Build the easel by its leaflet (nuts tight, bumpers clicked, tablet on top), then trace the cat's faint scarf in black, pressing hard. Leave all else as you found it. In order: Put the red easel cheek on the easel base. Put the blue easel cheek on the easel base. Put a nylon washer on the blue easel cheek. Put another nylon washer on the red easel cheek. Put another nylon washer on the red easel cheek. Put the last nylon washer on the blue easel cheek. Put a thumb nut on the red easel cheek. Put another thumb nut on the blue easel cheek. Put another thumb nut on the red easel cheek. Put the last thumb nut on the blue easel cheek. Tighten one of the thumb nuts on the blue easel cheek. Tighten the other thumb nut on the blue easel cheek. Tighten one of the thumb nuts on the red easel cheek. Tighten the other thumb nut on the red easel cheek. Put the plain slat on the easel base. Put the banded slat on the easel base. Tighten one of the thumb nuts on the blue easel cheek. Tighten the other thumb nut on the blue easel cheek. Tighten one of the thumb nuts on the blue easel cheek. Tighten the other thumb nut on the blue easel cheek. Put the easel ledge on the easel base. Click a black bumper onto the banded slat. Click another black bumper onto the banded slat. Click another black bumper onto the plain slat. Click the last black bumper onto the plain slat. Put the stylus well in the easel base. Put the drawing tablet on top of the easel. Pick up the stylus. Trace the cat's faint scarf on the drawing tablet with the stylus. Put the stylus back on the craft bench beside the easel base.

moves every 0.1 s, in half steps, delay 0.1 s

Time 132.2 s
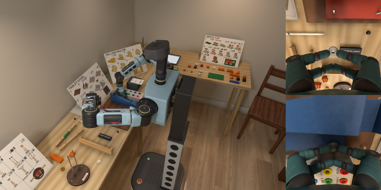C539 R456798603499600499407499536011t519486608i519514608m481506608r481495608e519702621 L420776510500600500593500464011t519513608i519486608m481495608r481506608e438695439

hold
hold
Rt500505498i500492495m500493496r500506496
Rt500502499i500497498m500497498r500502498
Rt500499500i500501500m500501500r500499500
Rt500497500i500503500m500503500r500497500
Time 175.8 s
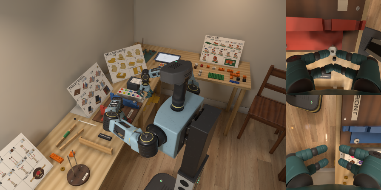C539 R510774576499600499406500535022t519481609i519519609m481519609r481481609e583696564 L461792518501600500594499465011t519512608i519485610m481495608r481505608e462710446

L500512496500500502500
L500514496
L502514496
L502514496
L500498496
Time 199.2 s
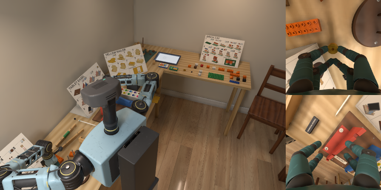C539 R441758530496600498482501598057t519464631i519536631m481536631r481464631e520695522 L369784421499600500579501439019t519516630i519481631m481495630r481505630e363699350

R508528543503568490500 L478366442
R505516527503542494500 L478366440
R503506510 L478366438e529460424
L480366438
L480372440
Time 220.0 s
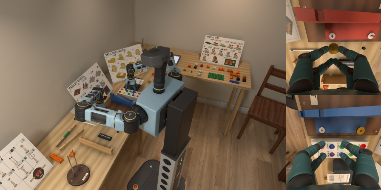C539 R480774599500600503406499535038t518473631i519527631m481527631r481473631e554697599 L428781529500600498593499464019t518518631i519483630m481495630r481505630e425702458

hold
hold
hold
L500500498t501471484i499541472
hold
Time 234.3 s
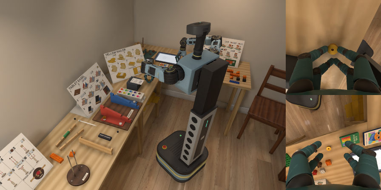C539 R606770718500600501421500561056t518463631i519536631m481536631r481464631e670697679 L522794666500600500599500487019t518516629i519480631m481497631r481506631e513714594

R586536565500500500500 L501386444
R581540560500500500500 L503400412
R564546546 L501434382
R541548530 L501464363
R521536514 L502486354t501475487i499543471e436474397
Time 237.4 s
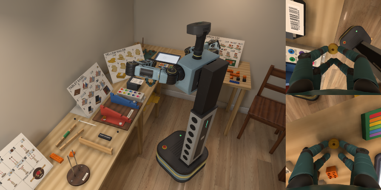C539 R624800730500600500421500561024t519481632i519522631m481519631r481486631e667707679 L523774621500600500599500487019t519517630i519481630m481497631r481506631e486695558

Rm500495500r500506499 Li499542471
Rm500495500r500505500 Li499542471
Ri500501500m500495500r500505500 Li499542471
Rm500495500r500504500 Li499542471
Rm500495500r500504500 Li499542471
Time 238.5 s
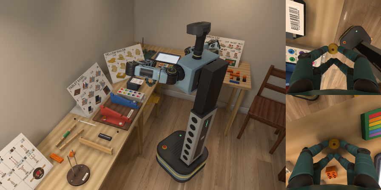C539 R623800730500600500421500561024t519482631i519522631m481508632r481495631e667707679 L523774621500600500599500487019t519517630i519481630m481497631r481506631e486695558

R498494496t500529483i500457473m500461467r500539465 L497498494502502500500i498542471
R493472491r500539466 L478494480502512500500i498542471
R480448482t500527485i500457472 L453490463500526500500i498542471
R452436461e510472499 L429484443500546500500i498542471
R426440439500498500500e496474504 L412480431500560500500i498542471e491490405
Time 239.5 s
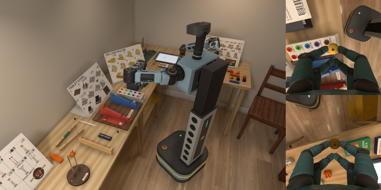C539 R603787714500600501420500560019t519486630i519521631m481506630r481497630e665702680 L502769606501600500583500444019t519517630i519481630m481497631r481506631e484693534

R388472409500498500500 Li498542470
R388472409500496500500 Li498542470
R388470409 Li498542470
R390472409 Li498542470
R392472409500498502500e403492503 Li498542470
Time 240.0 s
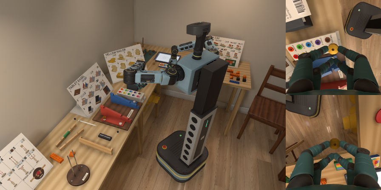C539 R577781693501600501419500559019t519486630i519521631m481506630r481497630e646700684 L501769605501600500581499442019t519517630i519481630m481497631r481506631e484693533

R398474416 Li498542470e500496504
R409476427500498502500 Li498542470
R439482450 Li498542470
Li498542470
Li498542470
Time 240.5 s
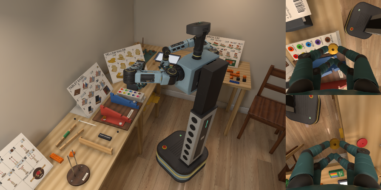C539 R558776679501600501419500558019t519486630i519521631m481506630r481497630e631698683 L501769605501600500582499442019t519517630i519481630m481497631r481506631e484693533

Rt500526486i500457471 Li498542470
Li498542470
Li498542470
Li498542470
Li498542470
R504500500 Li498542470
Li498542470
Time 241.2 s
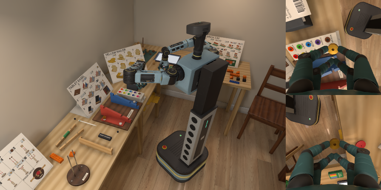C539 R557776678500600501418500558019t519486630i519521630m481506630r481497630e630698683 L501769605501600500582499442019t519517630i519481630m481497631r481506631e484693533

Li498542470
Li498542470
Li498542470
Li498542470
Li498542470
Li498542470 B499503501
Li498542470 B497511506
Li498542470 B494522513
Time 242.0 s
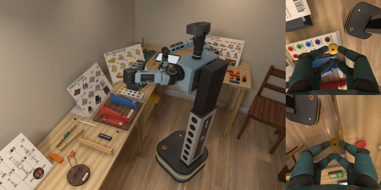C539 R557776678500600500418500558019t519486630i519521630m481506630r481497630e630698683 L501769604500600500582499442019t519517630i519481630m481497631r481506631e484693533

Li498542470 B491534520
Li498542470 B488545526
Li498542470 B486554530
Li498542470 B484559534
Li498542470 B482562536
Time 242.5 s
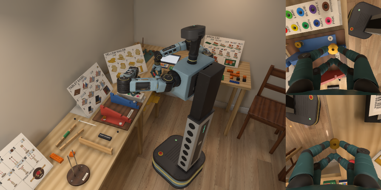C539 R532776651500600500413500549019t519486630i519521630m481506630r481497630e604698663 L483769573501600500587499450019t519517630i519481630m481497631r481506631e473693499

Li498542470 B482563537
L504498498i498542470 B482562536
Li498542470 B484558533
Rt500525487i500456470 Li498542470 B486551529
Li498542470 B489542524
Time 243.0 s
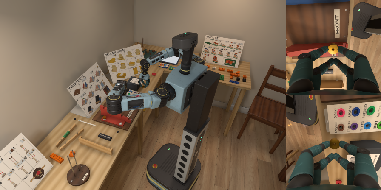C539 R507776617500600501408500540019t519486630i519521630m481506630r481497630e580698641 L467769534501600500592499460019t519517630i519481630m481497631r481506631e466693464

Li498542470 B491532519
Li498542470 B494521512
Li498542470
Li498542470
Lt500474488i498542470
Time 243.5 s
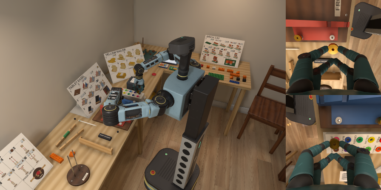C539 R498776602500600501406500535019t519485630i519521630m481506630r481497630e567698626 L462769517501600500594499465019t519517630i519481630m481497631r481506631e464693444

Li498542470
Li498542470
Lt500473487i498541471
Lt500473486i498541471
Li497541471
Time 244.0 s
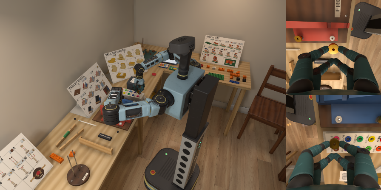C539 R498776602500600501406500535019t519485630i519521630m481506630r481497630e567698627 L462769517501600500594499465019t519518630i519482630m481497631r481506631e464693444

Li497541471
Li497541471
Li497541471
Li497541471
Li497541471
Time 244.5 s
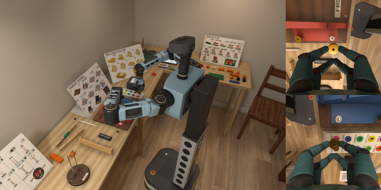C539 R498776603500600501406500535019t519485630i519521630m481506630r481497630e567698627 L462769518501600500594499465019t519518630i519482630m481497631r481506631e464693444

R493502487 Li497541471
R481506470 Li497541471
R467516449 Li497541471
R458526438 Li497541471
R461540442 Li497541471
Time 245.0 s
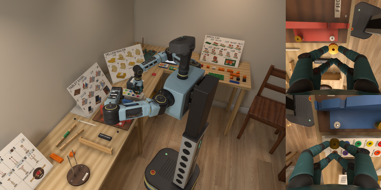C539 R493779596500600501406500535019t519485630i519521630m481506630r481497630e561700623 L462769518501600500594499465019t519518630i519482630m481497631r481506631e464693444

R474550459 Li497541471
R488546479 Li497541471
Li497541471
Li497541471
Li497541471
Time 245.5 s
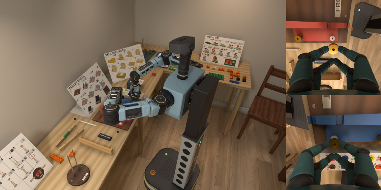C539 R489786591500600501406500535019t519485630i519521630m481506630r481497630e556705619 L462769518501600500594499465019t519518630i519482630m481497631r481506631e464693444

Li497541471
Li497541471
Li497541471
Li497541471
Rt500525488i500456469 Li497541472
Li497541472
R502500500 Li497541472
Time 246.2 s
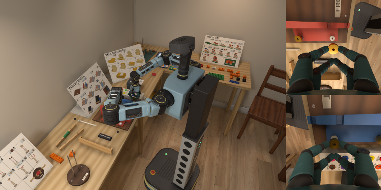C539 R489786591500600500406500535019t519484631i519520630m481506630r481497630e556705619 L462769518501600500594499465019t519517630i519482630m481497631r481506631e464693444

R502504500502500500500t500527486i500458470 Li497541472
R502510500 Li497541472
R502512500504500500500 Li497541472
R502514500 Li497541472
R502514500e491502493 Li497541472
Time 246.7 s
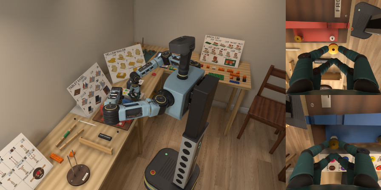C539 R489788591500600502406499535019t519484631i519519629m481506630r481497630e555706618 L462769518501600500594499465019t519517630i519482630m481497631r481506631e464693444

R502514500 Li497541472
R502512500 Li497541472
R502514500 Li497540472
Li497540472
R504506498 Li497541472
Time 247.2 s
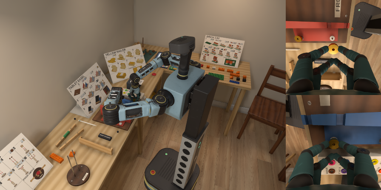C539 R489791591500600502406499535019t519484631i519519629m481506630r481497630e554706618 L462769518501600500594499465019t519517630i519482630m481497631r481506631e464693444

R504502498 Li497541472
Li497540472
R504498500 Li497540472
Li497540472
Li497540472
Li497540472
Li497540472
Li497540472
R504500498t500517493i501472486m500474483r500526483 Li497540472
Rt500503499i500495499m500495498r500505498 Li497540472
Rt500498500i500502500m500502500r500498500 Li497540472
Rt500496500i500503500m500504500r500497500 Li497540472
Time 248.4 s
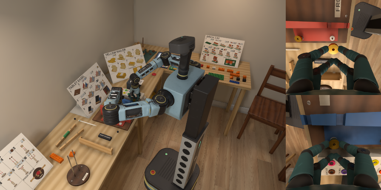C539 R489791591500600502406499535021t519484631i519521630m481507631r481496631e554707618 L462769518501600500594499465019t519517630i519482630m481497631r481506631e464693444

Rt500492500i500507500m500511500r500489500 Li497540472
Rt500486500i500514500m500518500r500479500 Li497540472
R502498500t500492500m500516500r500480500 Li497540472
Ri500505501m500511500 Li497540472
Ri500497501 Li497540472
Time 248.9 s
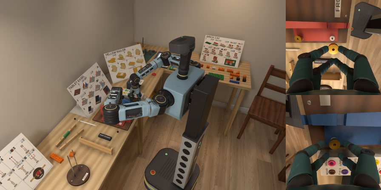C539 R489792591500600502406499535045t519471631i519533630m481523631r481479631e554707618 L462769518501600500594499465019t519517630i519482630m481497631r481506631e464693444

Ri500493501 Li497540472
Li497540472
Ri500497500 Li497540472
Li497540472
Li497540472
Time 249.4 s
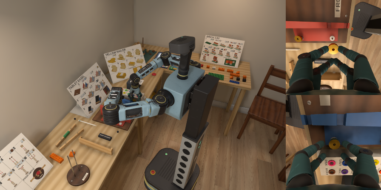C539 R489791591500600502406499535041t519472631i519528631m481528631r481472631e554707618 L462769518501600500594499465019t519517630i519482630m481497631r481506631e464693444

Lt500472486i496540472
Li496540472
Rm500507500r500494500 Li496540472
Rm500518500r500482500 Li496540472
Rr500484501 Li496540472
Rm500518499r500482499 Li496540472
Rm500518497r500482497 Li496540472
Rm500518497r500482497 Li496540472
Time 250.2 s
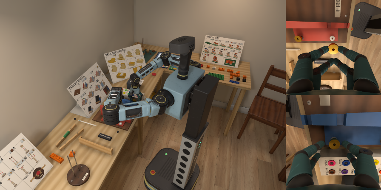C539 R489791591500600502406499535041t519472631i519528631m481550631r481451631e554707618 L462769518501600500594499465019t519517630i519482630m481497631r481506631e464693444

Rm500518495r500482495 Li496540472
Rm500514496r500486496 Li496540472
Rm500511497r500489497 Li496540472
Rm500508498r500492498 Li496540472
Rm500507498r500493498 Li496540472
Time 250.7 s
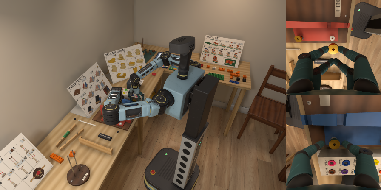C539 R489791591500600502406499535041t519472631i519528631m481570626r481430626e554707618 L462769518501600500594499465019t519517630i519482630m481497631r481506631e464693444

Rm500507498r500493498 Li496540472
Rm500506498r500494498 Li496540472
Rm500506498r500494498 Li496540472
Rm500506498r500494498 Lt500472485i496540472
R498500502m500506497r500494497 Li496540472
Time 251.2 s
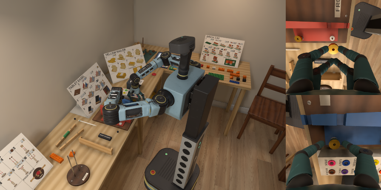C539 R489791591500600502406499535041t519472631i519528631m481580623r481421623e554707618 L462769518501600500594499465019t519517630i519482630m481497631r481506631e464693444

R485500507496500500500m500506497r500494497 Li496540473
R475502506m500506496r500494497 Li496540472
R470500497496500502500m500506496r500495497 Li496540472
R471500487m500505496r500495496 Li496540472
R467498485m500504497r500494496 Li496540472
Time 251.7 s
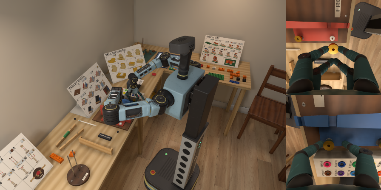C539 R485792591500600500406500535044t519468631i519528631m481588618r481413619e552708615 L462769518501600500594499465019t519517630i519482630m481497631r481506631e464693444

R464500495m500504498 Li496540473
R465500509 Li496540473
R472500523m500502499 Li496540472
R483498534 Li496540472
R498500542 Li496540473
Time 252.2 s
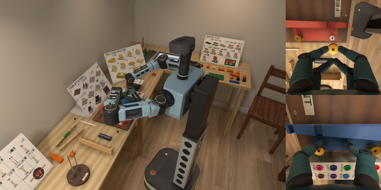C539 R477792591500600499406500535042t520470631i519528631m481592615r481408615e547710611 L462769517501600500594499465019t519517630i519482630m481497631r481506631e464693444

R514500544 Li496540473
R529500535r500500499 Li496540473
R538500522t499497501 Li496540473
R544502506r500500499 Li496540473
R543502490e520490520 Li496540473
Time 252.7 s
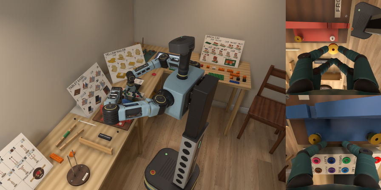C539 R481792598499600500407499536034t519478630i519528631m481592615r481408615e552709615 L462769518501600500594499465019t519517630i519482630m481497631r481506631e464693444

R537502475 Li496540473
R524500464r500499500 Li496540473
R508500459 Li496540473
R492500457 Li496540473
R477500464 Li496540473
